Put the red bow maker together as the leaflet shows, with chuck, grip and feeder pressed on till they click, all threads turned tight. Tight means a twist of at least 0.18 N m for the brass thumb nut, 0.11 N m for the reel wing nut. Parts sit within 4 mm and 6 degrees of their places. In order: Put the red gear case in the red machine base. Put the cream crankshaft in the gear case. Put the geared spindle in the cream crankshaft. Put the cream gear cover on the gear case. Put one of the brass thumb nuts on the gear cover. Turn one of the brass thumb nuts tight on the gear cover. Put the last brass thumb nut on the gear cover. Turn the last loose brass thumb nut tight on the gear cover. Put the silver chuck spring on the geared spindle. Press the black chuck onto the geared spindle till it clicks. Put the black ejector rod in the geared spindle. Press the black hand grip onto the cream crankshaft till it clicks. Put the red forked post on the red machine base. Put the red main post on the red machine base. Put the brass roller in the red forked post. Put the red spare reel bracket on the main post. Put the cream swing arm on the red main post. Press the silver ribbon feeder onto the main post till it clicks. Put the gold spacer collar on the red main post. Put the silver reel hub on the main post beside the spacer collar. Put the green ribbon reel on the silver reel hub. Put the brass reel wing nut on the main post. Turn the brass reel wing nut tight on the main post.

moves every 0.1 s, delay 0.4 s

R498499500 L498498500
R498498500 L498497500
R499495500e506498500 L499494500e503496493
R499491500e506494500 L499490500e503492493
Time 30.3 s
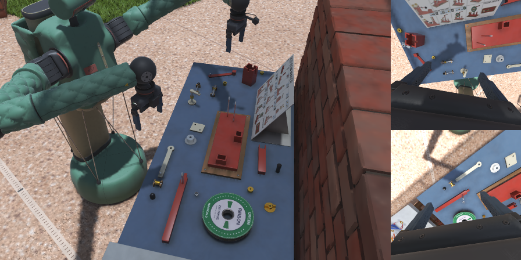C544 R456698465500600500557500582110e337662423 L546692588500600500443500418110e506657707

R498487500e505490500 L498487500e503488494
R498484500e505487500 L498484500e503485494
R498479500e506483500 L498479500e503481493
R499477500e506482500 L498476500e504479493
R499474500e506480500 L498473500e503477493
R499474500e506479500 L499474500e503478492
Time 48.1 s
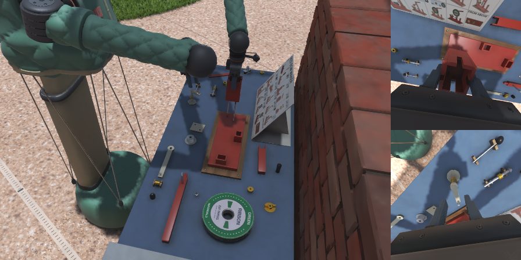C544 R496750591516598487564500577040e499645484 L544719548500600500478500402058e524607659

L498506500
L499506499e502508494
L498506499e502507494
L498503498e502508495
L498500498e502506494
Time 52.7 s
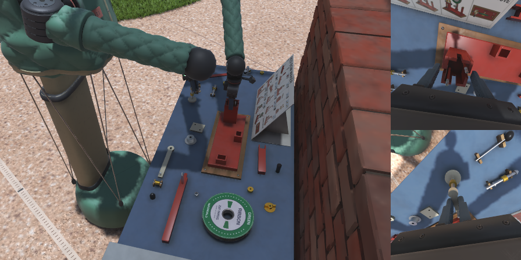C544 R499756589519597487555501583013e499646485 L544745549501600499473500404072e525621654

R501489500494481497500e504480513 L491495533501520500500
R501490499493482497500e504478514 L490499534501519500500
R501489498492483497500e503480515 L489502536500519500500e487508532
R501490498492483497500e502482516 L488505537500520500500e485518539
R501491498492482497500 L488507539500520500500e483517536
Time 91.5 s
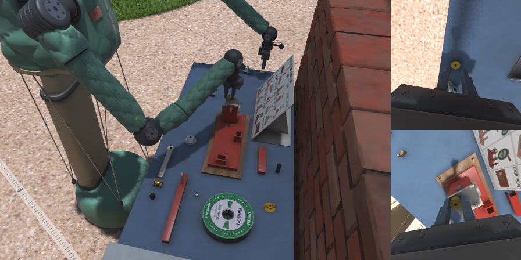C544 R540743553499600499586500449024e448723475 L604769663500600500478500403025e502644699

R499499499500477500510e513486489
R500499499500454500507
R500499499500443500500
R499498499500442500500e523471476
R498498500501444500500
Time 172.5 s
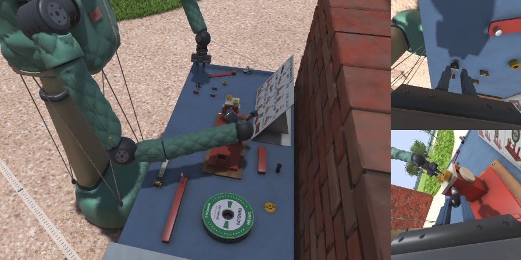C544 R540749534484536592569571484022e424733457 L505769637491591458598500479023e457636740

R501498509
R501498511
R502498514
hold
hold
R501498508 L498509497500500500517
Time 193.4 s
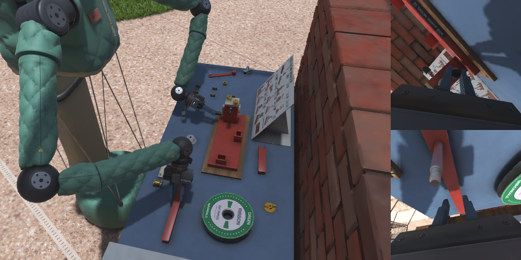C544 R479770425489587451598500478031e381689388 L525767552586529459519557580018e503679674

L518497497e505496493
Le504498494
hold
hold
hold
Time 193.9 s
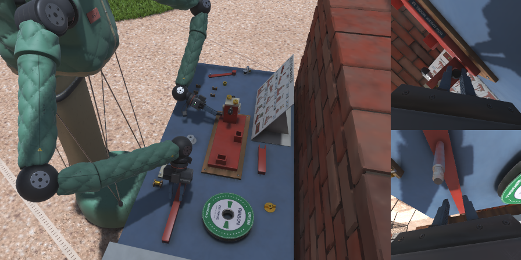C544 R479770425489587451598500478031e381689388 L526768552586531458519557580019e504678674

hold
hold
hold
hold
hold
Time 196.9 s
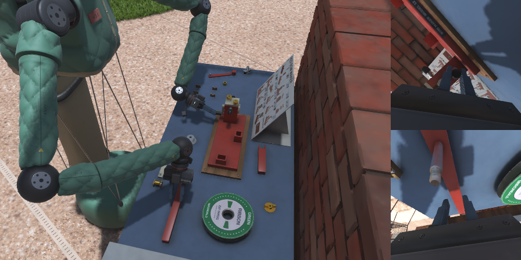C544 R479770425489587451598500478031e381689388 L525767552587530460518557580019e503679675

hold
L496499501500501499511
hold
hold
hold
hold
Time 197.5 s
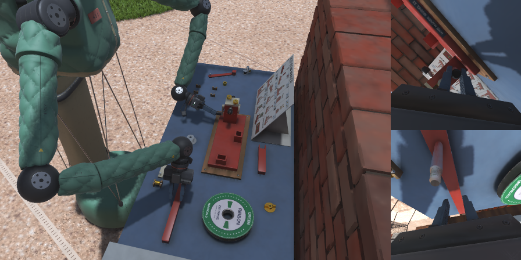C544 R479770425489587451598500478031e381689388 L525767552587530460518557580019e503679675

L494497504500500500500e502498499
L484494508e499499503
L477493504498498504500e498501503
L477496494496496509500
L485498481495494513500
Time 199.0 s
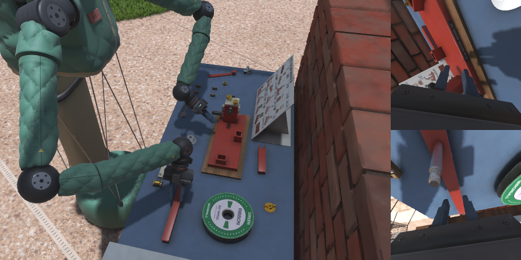C544 R479770425489587451598500478031e381689388 L525763529571563468471567568030e508680661

L528489478494493517500
L527489480494493517500e510488483
L528488481493493517500e510487482
L528488484494493517500
L528488485494493517500
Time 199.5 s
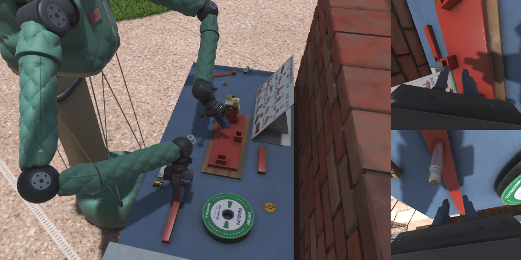C544 R479770425489587451598500478031e381689388 L539758515552579469442560555030e513676653

L528489486494493517500
L528489488494493517500
L528488490494493517500
L527489492493493517500
L526491495493493517500
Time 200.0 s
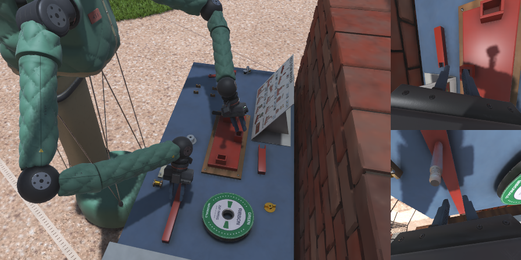C544 R479770425489587451598500478031e381689388 L553754507532588465421545542030e517670647

L523492497494493517500
L520494500494493517500
L515497503494493517500
L510503503495494514500
L503509500497497508500e497511484
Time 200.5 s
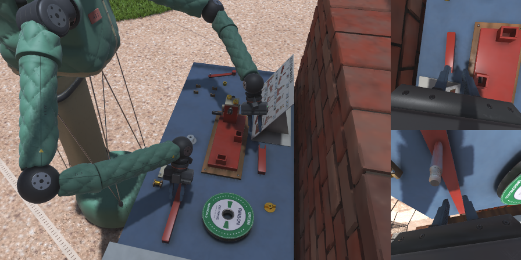C544 R479770425489587451598500478031e381689388 L569749502506590457405518525030e518670640

L499509498498499503500
hold
hold
L499498501
L499498501500500500540
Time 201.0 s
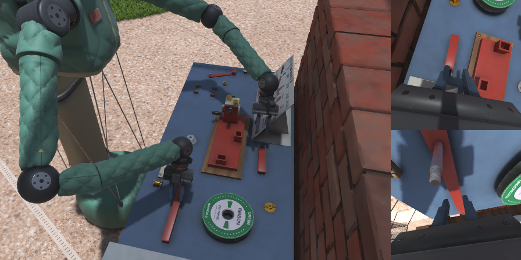C544 R479770425489587451598500478031e381689388 L574751501492586450401500517030e517675636

L498506497500499500540
L497518490500499500540
L496527485501500500534
L497528484
L497528484500499500500
L496529485e493515467
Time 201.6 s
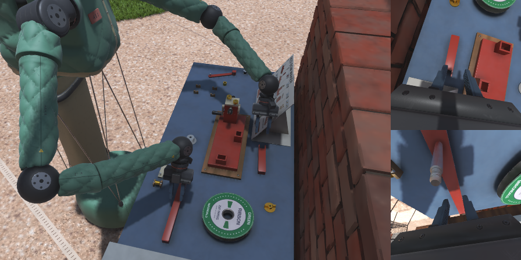C544 R479770425489587451598500478031e381689388 L574752501492586450401500516049e516675635

L496529485
L497526484
L496524486
L497519490
L498510495500499499500
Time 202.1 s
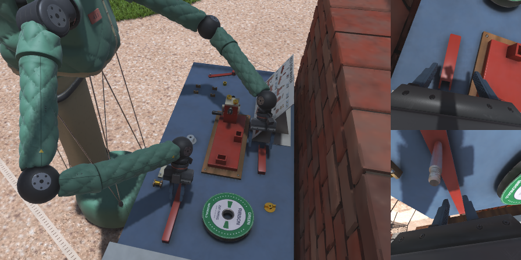C544 R479770425489587451598500478031e381689388 L572768492491587451401499515083e513683623

L499503499
hold
L499498501
L498498501500500500460
L499498501500500500460
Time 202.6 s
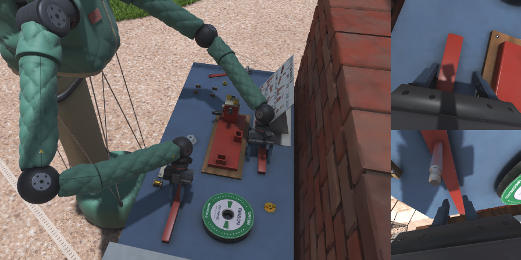C544 R479770425489587451598500478031e381689388 L571780485492587451401499515083e510689613

L499498501500500500460
L499498501500500500460
L498498501500500500460
L499498501500500500460
L499498501500500500466
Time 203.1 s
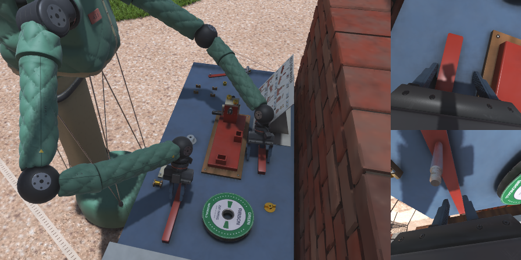C544 R479770425489587451598500478031e381689388 L571780485492587451401500515077e510689613

hold
hold
L499491501
L499479501
L499474501500497503500e506489496
L498476501501491508500
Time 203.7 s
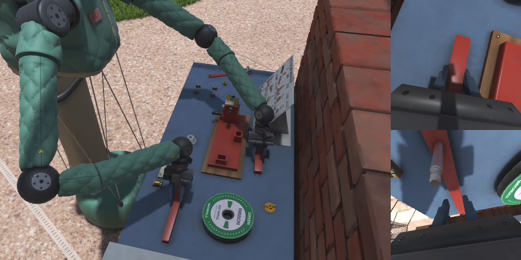C544 R479770425489587451598500478031e381689388 L571780485492587451401499515033e510689612

L496481502502487512500
L494484501502487514500
L494485500502486514500
L493485500503486514500
L491484500503486514500
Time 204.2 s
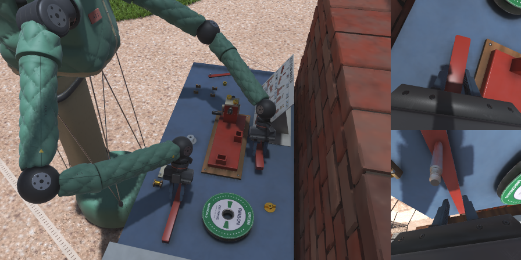C544 R479770425489587451598500478031e381689388 L571771485489587452401489503033e512684615

L491483500502486514500
L490484500502486513500
L489485501502486513500e502499493
L489485500502487513500e501499493
L489484499502486514500e500500493
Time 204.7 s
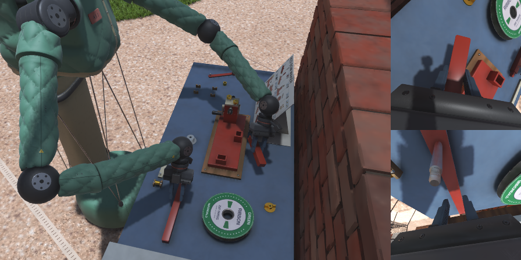C544 R479770425489587451598500478031e381689388 L567765484480585452408467480033e513683615

L488485499502486514500e499502494
L488485499502486514500e499502495
L487486499502486514500
L488486500502486514500
L487486499502486514500
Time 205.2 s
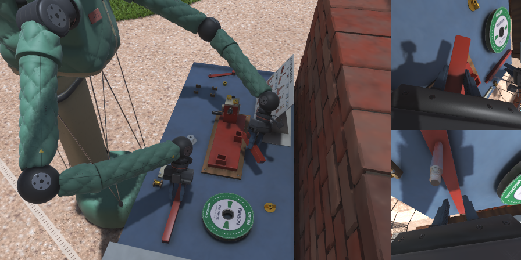C544 R479770425489587451598500478031e381689388 L561758484471581449429446454033e514682618

L487485499502486514500
L486486498502487514500
L486486499502486514500
L487487499502486513500e499502500
L487487499502486513500e500501501
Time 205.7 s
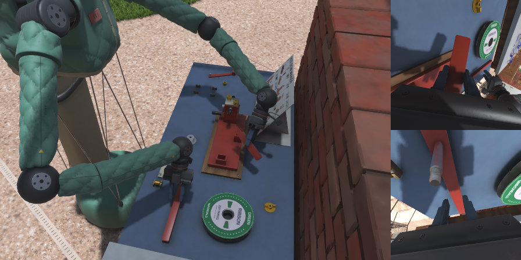C544 R479770425489587451598500478031e381689388 L556752483465576445456435438033e513683621

L486487499502486514500
L486488499502486514500
L487488499502487514500
L487488498502487514500
L486488498503486514500
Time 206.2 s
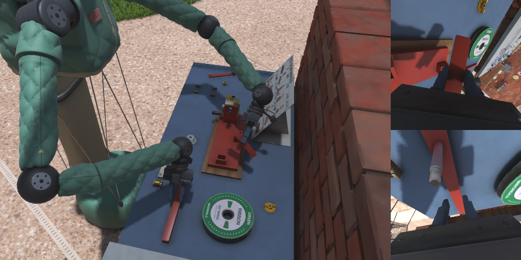C544 R479770425489587451598500478031e381689388 L548746481462569438495431427033e513684627

L486489499503486513500
L486489499502486513500
L487490499502486514500e498503503
L487491499502486514500e499502502
L487491498502486514500e498503502
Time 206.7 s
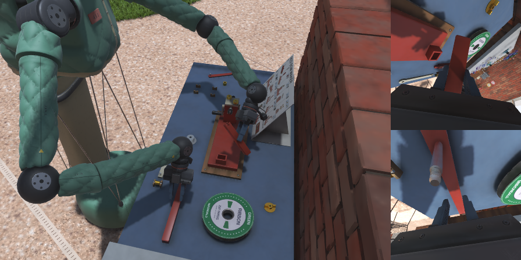C544 R479770425489587451598500478031e381689388 L542741480462563432527437427033e512686631

L487492498502486514500e497504503
L488493499502486514500e498503503
L488494499502486514500
L488495499502486513500
L489496499502486513500
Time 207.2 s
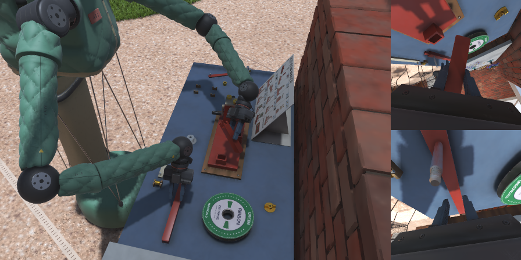C544 R479770425489587451598500478031e381689388 L535737478466556425562453437033e511686637

L490498500502486513500
L491501500502486514500
L492503500502486514500
L495505500502487514500
L496507500502486514500e501499496
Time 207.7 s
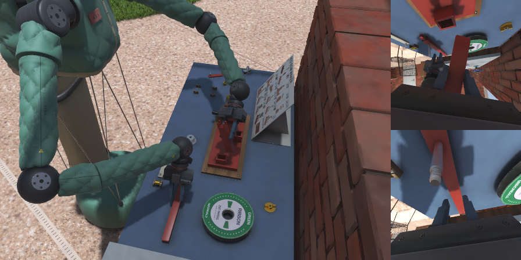C544 R479770425489587451598500478031e381689388 L529736477473552419585474455033e510686642

L498509500502489510500e501500495
L499512501501494505500e498506493
L499511502501498502500e495511493
Le496508494
hold
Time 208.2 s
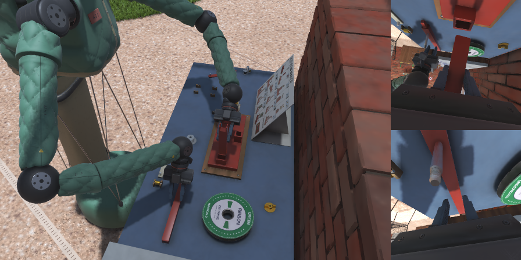C544 R479770425489587451598500478031e381689388 L527740476480550416597497475033e510685643

hold
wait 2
L500502501499500500500
L500506502
L499507502
L500504502
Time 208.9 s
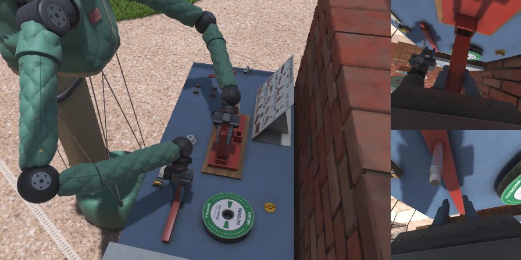C544 R479770425489587451598500478031e381689388 L527744476481550416598500478033e510686643

L499503501
L499502501
hold
hold
hold
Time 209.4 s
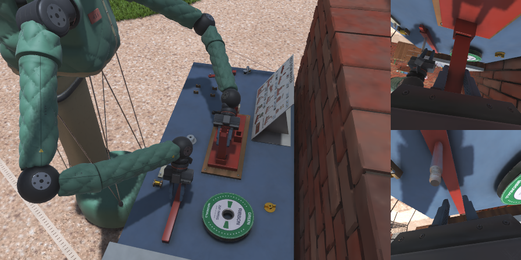C544 R479770425489587451598500478031e381689388 L528747477481550415598500478033e508689643

hold
hold
hold
L499497502
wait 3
R499507497500500500519 L499507501
R498516493500499501500 L499515501
R497519491 L499516501500500499500
R498515491 L499509501
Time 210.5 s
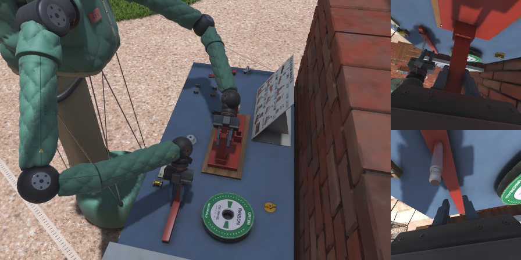C544 R479770425489587451598500478031e381689388 L528748477481549415598500478033e507690643

R497512493 L499504502
R497509495
R498504498
hold
hold
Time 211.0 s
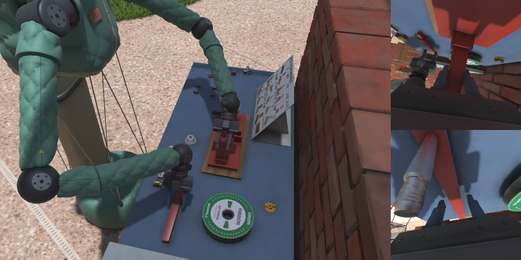C544 R479778421489587451598501479050e380691389 L527754477481550415598500478033e505694641

hold
hold
hold
R500497502
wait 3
R499498501499500500460 L499499501500500500514
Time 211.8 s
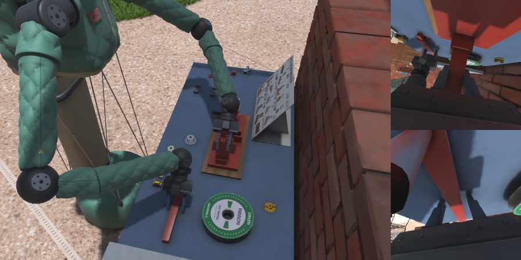C544 R478780420489587451598501479050e379691389 L527754477481549415598500478033e505695641

R499498501499500500460 Le501500494
R499498501500500500460
R499498500500500500472
L499498501
hold
R499492501 L500495507
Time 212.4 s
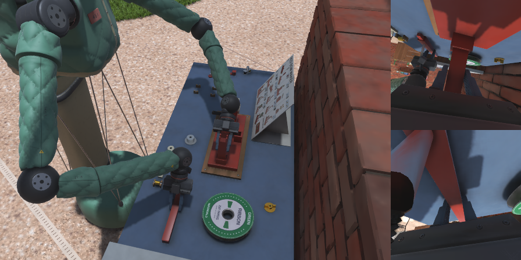C544 R478780420489586451598501479028e380691389 L528755477481549415598500478047e505694641

R499481501e504493496 L502489516
R501474501500496501500 L499486530503500499500
R503476501501489502500 L490486542508500498500
R505482501502484504500 L485489551511500497500
R507483501502482505500 L485491556513501497500e512458535
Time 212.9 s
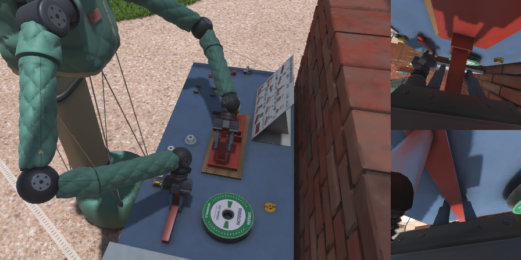C544 R478777420489586451598501479028e380689388 L528753480481550415598500478047e505692644

R508485503501482505500 L487495558513501497500e507463534
R510485504501482505500 L490496559512500497500e501469535
R510485505501482505500 L492499559511500498500e496476535
R511485506500482505500 L495498560511500498500e495475534
R511485507499482505500 L496499562512501498500
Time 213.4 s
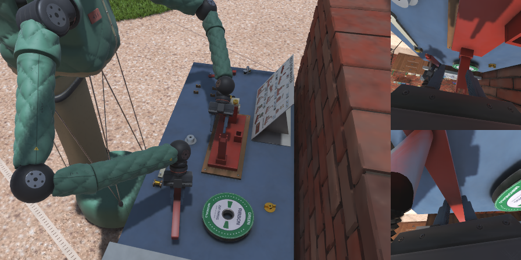C544 R481769420495587451600507503028e380684385 L523748502483564425598499478047e510676660

R511485508499482505500 L497499560511501498500
R511485509500482505500 L499500560511500498500e489481531
R512486509499482505500 L501501561511500498500e488480530
R513485509499482504500 L503501560511500498500e487481529
R513485510498482504500 L504501560511501498500e486483527
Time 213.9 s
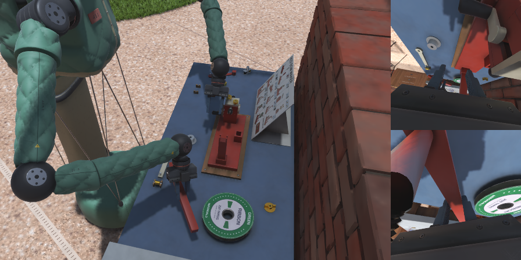C544 R487762423505587452590517540028e383679383 L520748537487579441597499478047e506658686

R513485511498482505500 L506502560511501498500e485484527
R513485511498481505500 L507501560511500498500e485483525
R514486511497481504500 L508502560511500498500e485484523
R514486511497482504500 L510502559511500497500e485486521
R514485512496482505500 L511503560511500497500e484489520
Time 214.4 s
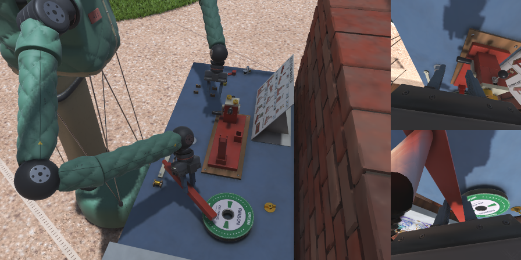C544 R495756428514587453570525567028e388676382 L523749569491590457597499477047e498648704

R513486512496482504500 L512503558511500498500e486490517
R514486512496482504500 L515504560511500498500e486490516
R514486512496482504500 L516505559511500498500e489491512
R514486512495482504500 L517505557511500497500e490494510
R515486512495482504500 L519505557512500497500e492495508
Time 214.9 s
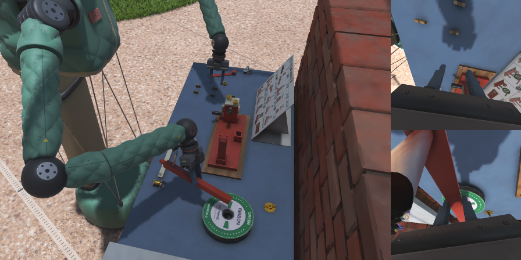C544 R502750433522586454543534584028e392674382 L527751597494596474597500478047e489641715

R514486513494482504500 L521506557512500497500e494495506
R515486513494482504500 L523507555512500497500e498497502
R514487513494482504500 L525509553512500497500e501500499
R514486512494482504500 L528510552513500497500e506501495
R514487512494483503500 L530513546514500497500e514503488
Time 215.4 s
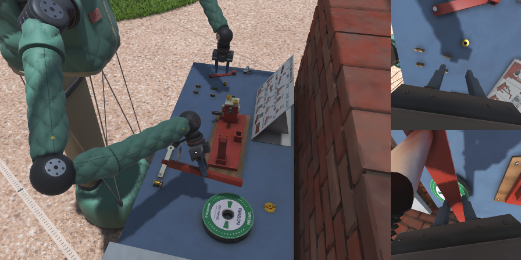C544 R511744440531584456507544590028e400671382 L538755630499600495597500478047e480635725

R514488513493483503500 L534517538514500497500e521507481
R514487512492483503500 L529518526512500497500e522510479
R514487513492482503500 L517518515507500498500e519510481
R514487513492483503500 L506512505503500499500e512509487
R513487514492483503500 L501504501e508507491
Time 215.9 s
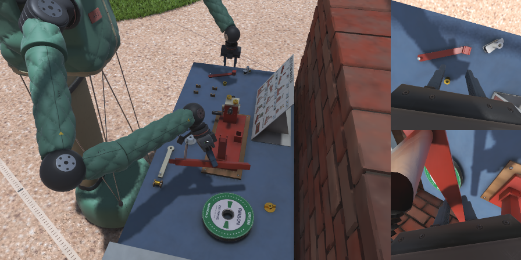C544 R519738446539582458475553581028e407669384 L554762656504598518597500478047e482635724

R513487514492483503500 Le507503493
R513487513491483503500
R514488513491483502500
R514488514491483502500
R513489514491484503500e520492506
